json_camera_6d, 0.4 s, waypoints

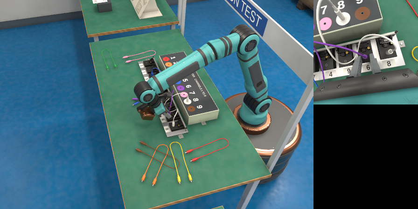R 58 49 1493, 52 48 71, 28 69 -67, 24. Base. Camera 1962, 0 -69 -72
{"arm": {"position": [0.058, 0.049, 1.493], "rotation": [0.810, -0.543, -0.221, 0.281, 0.690, -0.667], "gripper": 0.024}, "base": [0.000, 0.000, 0.000]}

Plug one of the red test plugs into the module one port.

{"arm": {"position": [0.048, 0.039, 1.481], "rotation": [0.815, -0.537, -0.218, 0.281, 0.695, -0.662], "gripper": 0.024}, "base": [0.000, 0.000, 0.000]}
